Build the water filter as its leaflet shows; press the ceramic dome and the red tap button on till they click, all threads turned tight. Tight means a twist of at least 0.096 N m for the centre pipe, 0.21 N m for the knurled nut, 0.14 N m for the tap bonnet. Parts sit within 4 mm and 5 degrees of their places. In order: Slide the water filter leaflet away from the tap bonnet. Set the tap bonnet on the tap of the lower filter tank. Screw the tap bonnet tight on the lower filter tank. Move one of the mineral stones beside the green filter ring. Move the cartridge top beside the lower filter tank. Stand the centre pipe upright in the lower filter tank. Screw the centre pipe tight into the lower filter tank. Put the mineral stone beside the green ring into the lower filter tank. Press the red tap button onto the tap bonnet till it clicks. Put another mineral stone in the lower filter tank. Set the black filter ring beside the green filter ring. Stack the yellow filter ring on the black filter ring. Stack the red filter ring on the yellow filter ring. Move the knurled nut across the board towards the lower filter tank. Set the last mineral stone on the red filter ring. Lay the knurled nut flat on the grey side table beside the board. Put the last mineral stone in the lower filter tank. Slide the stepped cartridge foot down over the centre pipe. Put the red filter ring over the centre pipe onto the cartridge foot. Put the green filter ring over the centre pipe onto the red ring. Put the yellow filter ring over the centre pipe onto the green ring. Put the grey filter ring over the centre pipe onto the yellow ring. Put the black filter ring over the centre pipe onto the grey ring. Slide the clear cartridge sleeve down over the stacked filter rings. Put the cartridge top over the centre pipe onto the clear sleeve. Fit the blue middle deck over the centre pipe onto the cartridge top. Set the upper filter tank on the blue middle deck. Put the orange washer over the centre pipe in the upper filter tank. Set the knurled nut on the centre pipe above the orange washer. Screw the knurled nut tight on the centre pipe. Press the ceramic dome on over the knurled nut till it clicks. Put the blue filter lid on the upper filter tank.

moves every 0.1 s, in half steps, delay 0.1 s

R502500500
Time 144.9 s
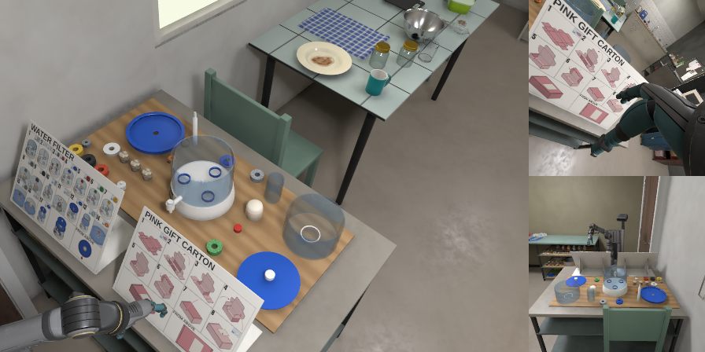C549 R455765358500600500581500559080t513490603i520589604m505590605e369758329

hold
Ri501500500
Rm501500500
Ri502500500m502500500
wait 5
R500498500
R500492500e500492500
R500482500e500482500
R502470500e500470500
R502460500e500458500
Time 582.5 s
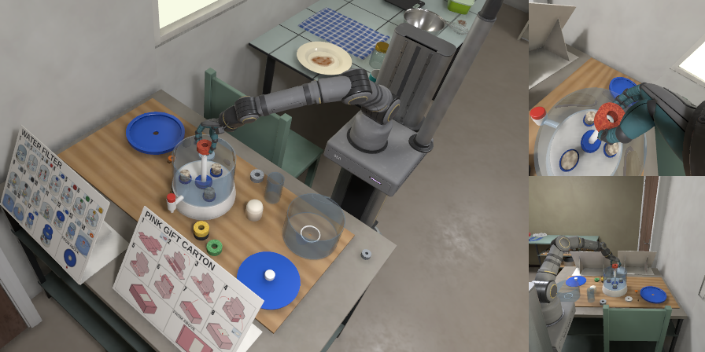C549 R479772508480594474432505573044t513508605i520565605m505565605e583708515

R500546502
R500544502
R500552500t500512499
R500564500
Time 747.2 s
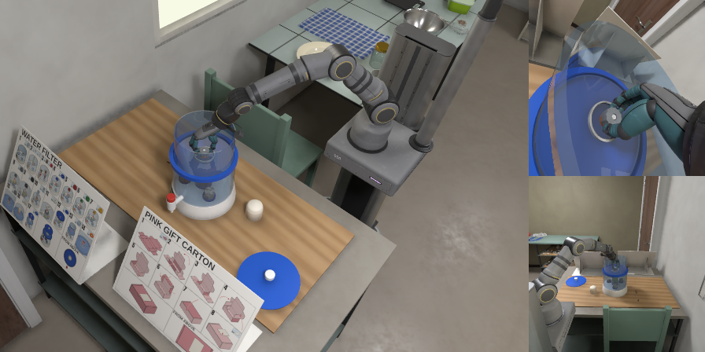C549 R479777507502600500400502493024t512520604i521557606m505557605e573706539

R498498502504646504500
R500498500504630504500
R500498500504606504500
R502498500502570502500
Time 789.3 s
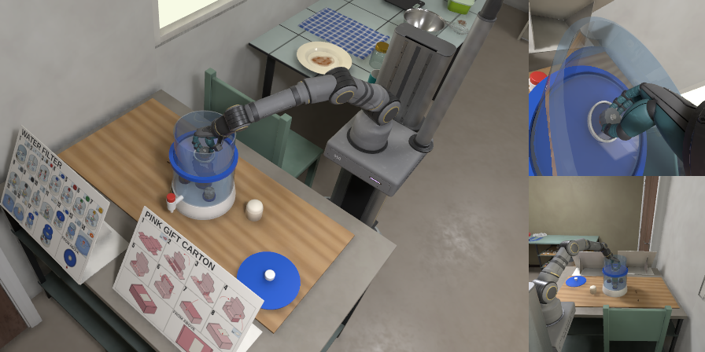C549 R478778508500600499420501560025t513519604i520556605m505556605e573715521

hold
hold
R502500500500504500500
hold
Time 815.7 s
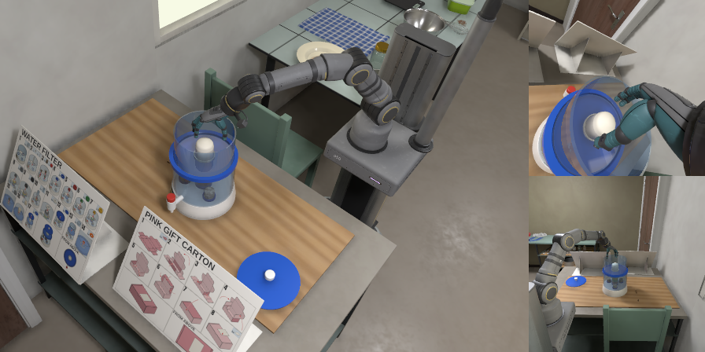C549 R485752499501600500401501510070t513498604i520580606m505581605e583700528

R581500388500484500500t500501500
R578536392500484500500
R571564399500484500500
R566588408500484500500
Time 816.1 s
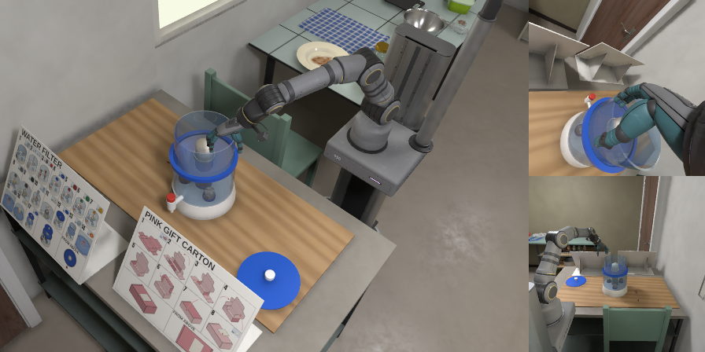C549 R497750482500600500400500501067t513500605i520579606m505579605e590698525

R562598412500486500500
R562600414500486500500
R562600414500486500500
R562602414500486500500
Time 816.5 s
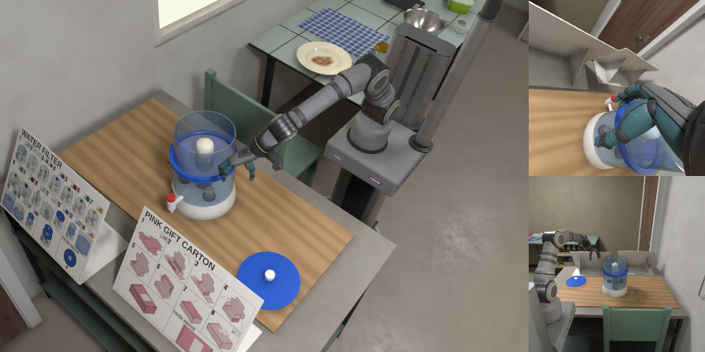C549 R507764467500600500400500493066t513500605i520579606m505579605e592699519

R562602414500486500500
R562602414500488500500
R562602414500488500500
R562602414498486500500
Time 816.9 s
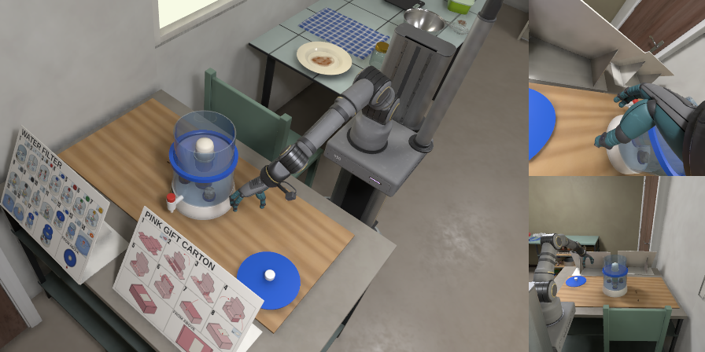C549 R516780454500600501401500486066t513500605i520579606m505579605e594704511

R560600414498486500500
R560600414498486500500
R561598416500486500500
R555592423500488500500
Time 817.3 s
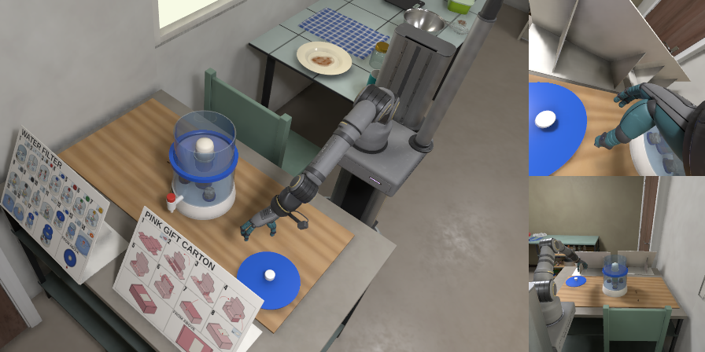C549 R526796440500600500402500479066t513500605i520579606m505579605e595713501

R550582432500490500500
R538564447498492500500
R530548460498494500500
R517528476
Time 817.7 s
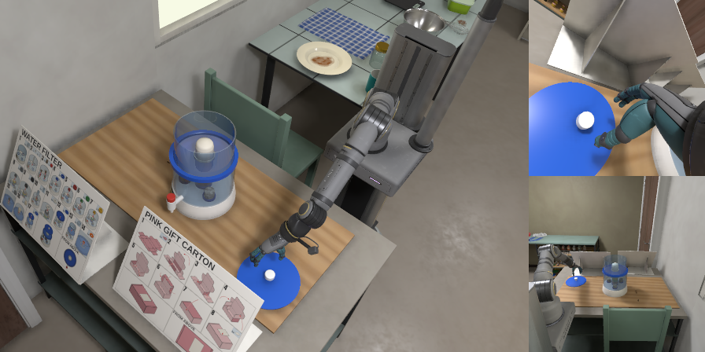C549 R534809428500600501404500473066t513500605i520579606m505579605e597723494

R509514487
hold
hold
hold
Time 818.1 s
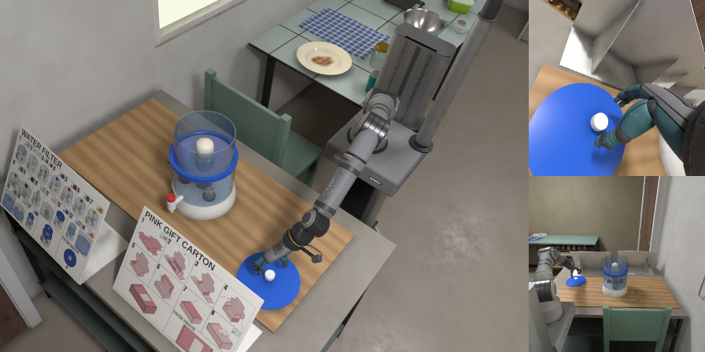C549 R536813425500600500404500472066t513500605i520579606m505579605e598727492

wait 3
R498500502
hold
hold
R498510502500498500500t500505500i500495500m500494500
R498520502t500510500i500490500m500489500
R498530502t500508500i500494500m500493500
R500536502t500511500i499496500m500495499
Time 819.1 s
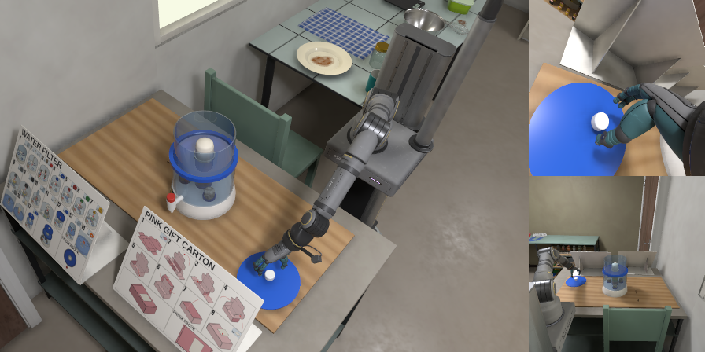C549 R536815425500600500404500471057t513504605i520574606m505574605e598728492

R500540500t500500499i500499500m500498500
R500542502t500500499m500499500
R498530500t501517497i500490499m500491498
Rt500502500i500498500m500498500
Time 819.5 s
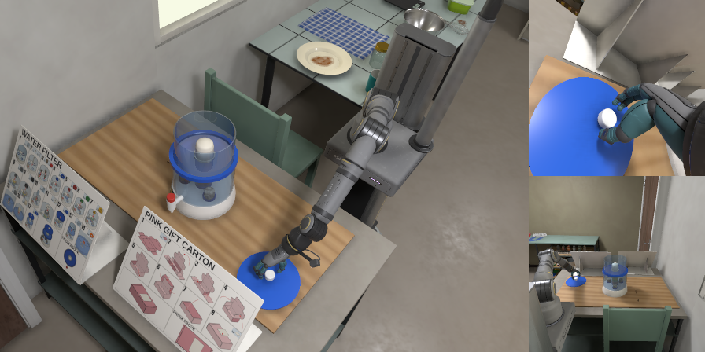C549 R536820425500600500404500471047t513510604i520570606m505569605e598731491

Rt500508500i500496500m500496500
Rt499493501i500502500m500503501
hold
hold
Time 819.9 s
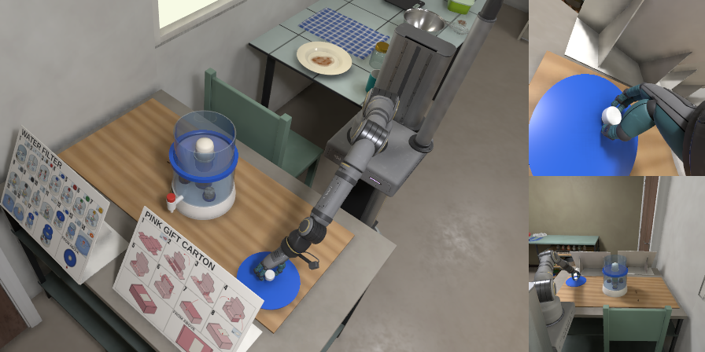C549 R536823425500600500404500471035t513517604i520565605m505565605e597733490

Rt500505500i500495500m500495500
Rt500506500i500495500m500495500
Ri500495500m500495500
Rt500504500i500495500m500495500
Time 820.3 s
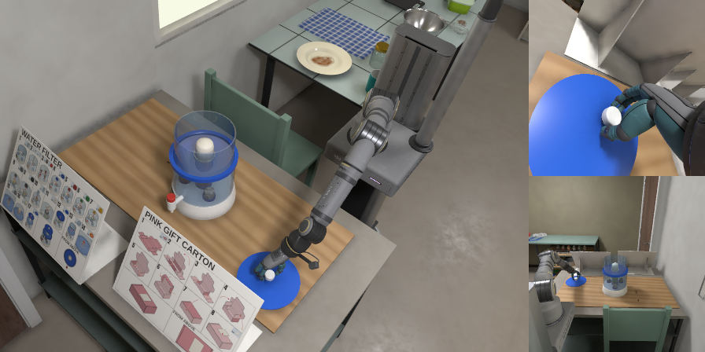C549 R536823425500600500404500471036t512515604i520564605m505564605e597733490

Rt500504500i500495500
Rt500504500i500495500m500495500
Rt500499500i500501500m500495500
Rt500504499i500497499m500499499
R500500502t501514497i499493498m500496498
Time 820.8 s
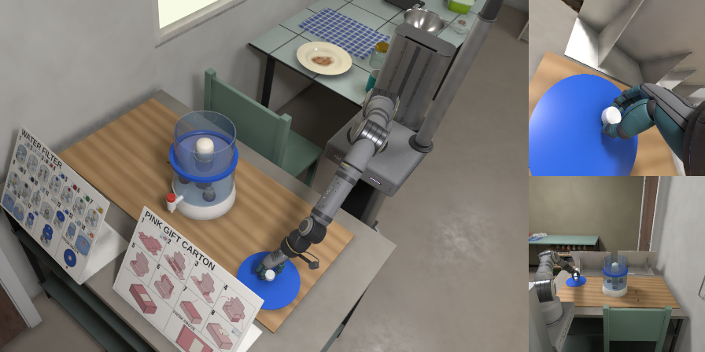C549 R536823425500600500404500471027t512519605i520559606m505558605e597733490

Rt502519495i499491498m500494497
Rt502517495
Ri499491498m500493498
Rt502516496
hold
Rt502517496i498490498
Rt502518495m500492498
Rm500492497
R498488502t502519494i499489497
R498470502e491476511
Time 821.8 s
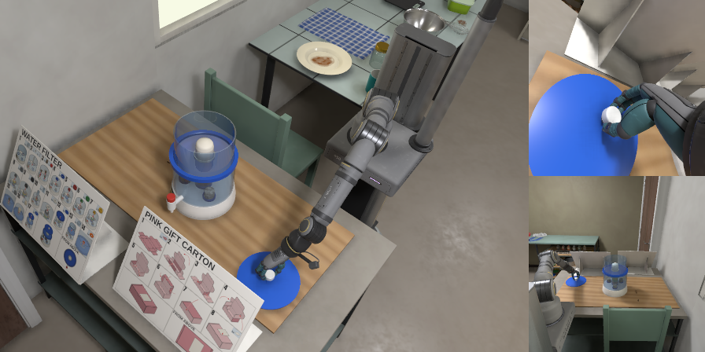C549 R536823426500600500404500471024t513521604i520558606m505557605e598733490

R491442511t502520494m500492497e490454519
R481414526i498489497m500491497e489432529
R471394542
R460380555t502522492i498488496m500490496
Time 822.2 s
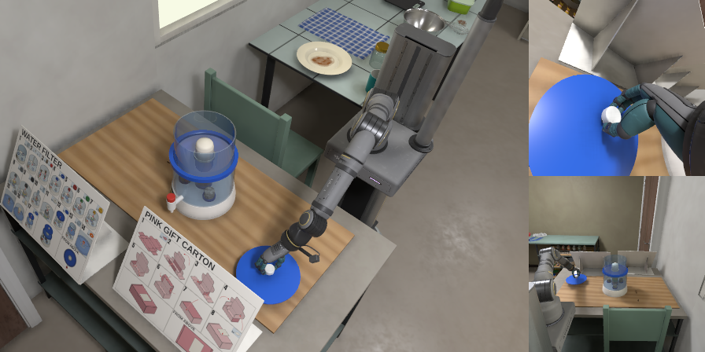C549 R534814428499600500404499471024t513521604i521558605m505557605e597728492

R455374564
R452372568
R452372570t502522493i498488497
R452372568
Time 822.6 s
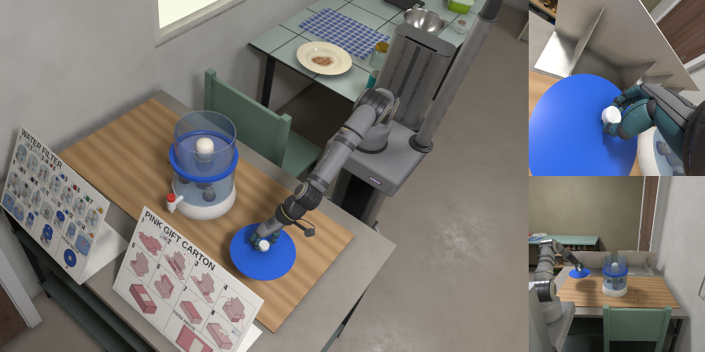C549 R529798436499600500404499471024t513521604i521558605m506557605e595713501

R452370568
R452370568
R452370568
R452370568
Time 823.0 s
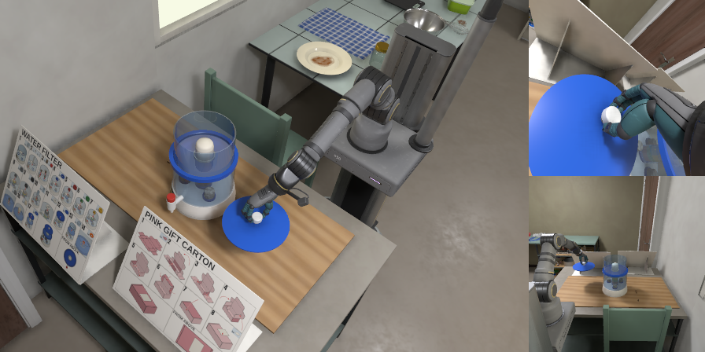C549 R520775448499600500404499471024t513521604i521558605m506557605e594703512

R452372570
R452372568
R448378573
R445386579
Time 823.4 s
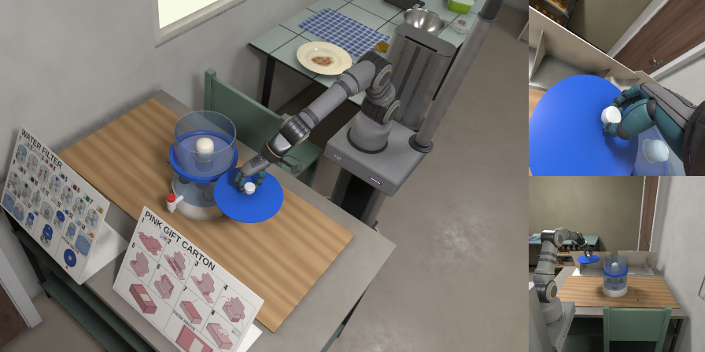C549 R513755458499600500404499471024t513521604i521558605m506557605e594697521

R436410590
R426442605
R419472614
R412490621
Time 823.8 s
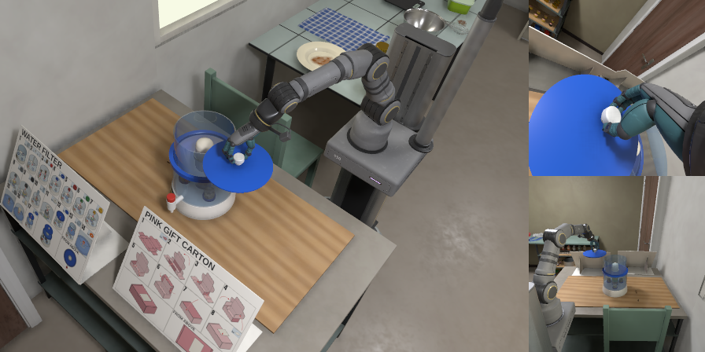C549 R503742473500600500404500471024t513521604i521558605m506557605e592695527

R412496623t503522493
R410498625
R416498621
R424500608
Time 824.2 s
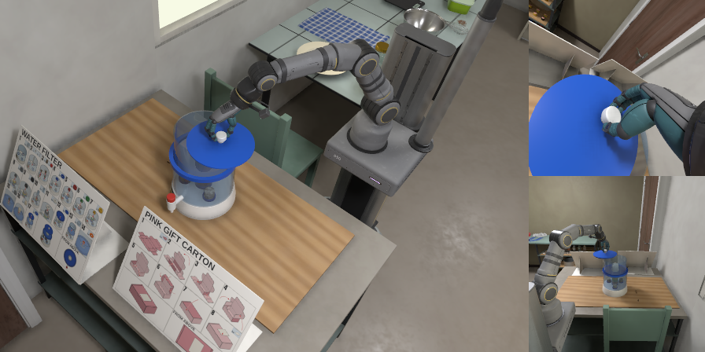C549 R491741489500600500404500471024t513521604i521558605m506557605e587696533

R438502590
R452504568
R467504546
R481502526
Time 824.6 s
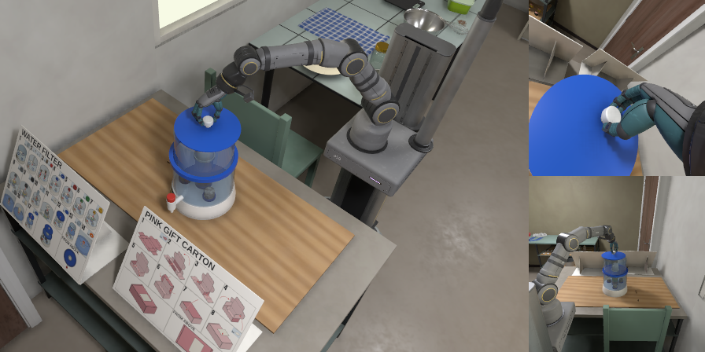C549 R480742506500600500404500471024t513521604i521558605m506557605e580700538

hold
hold
hold
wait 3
R502498498
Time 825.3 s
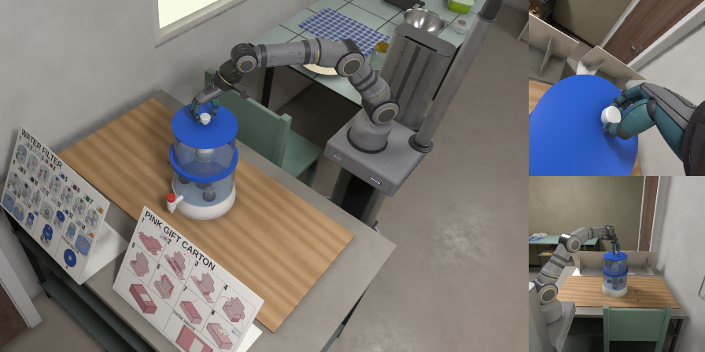C549 R478742508499600500404500471024t513521604i521558605m506557605e578701539

hold
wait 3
R500504498498500500500
R500510498
R500516498496500500500
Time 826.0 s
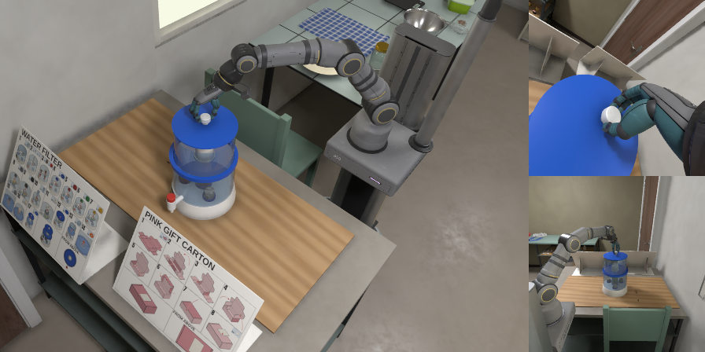C549 R479742508499600500404500471024t513521604i521558605m506557605e579701539

R502518500
R502520500
R500518500
R500518500
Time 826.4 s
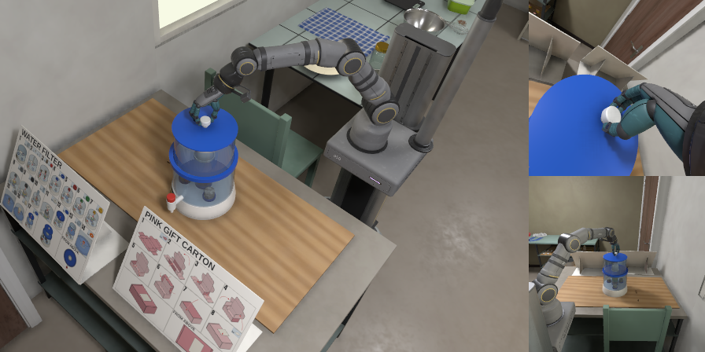C549 R479745508499600499404499471024t513521604i521558605m506557605e579700539

R500516500
R500512500
hold
hold
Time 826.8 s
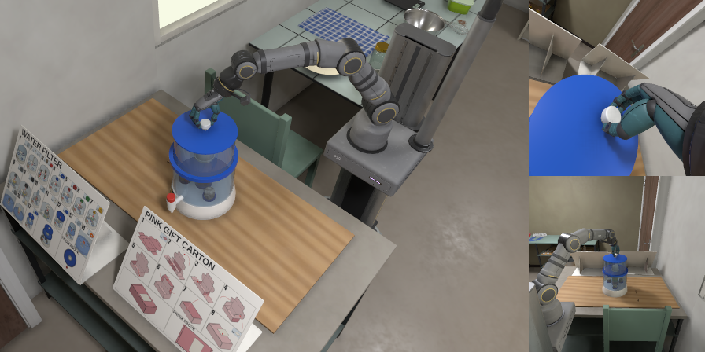C549 R479748508499600498404499471024t513521604i521558605m506557605e579700539

R500500500
Rt504522493m499490496
hold
R500500500t503517495i498491497m499493497
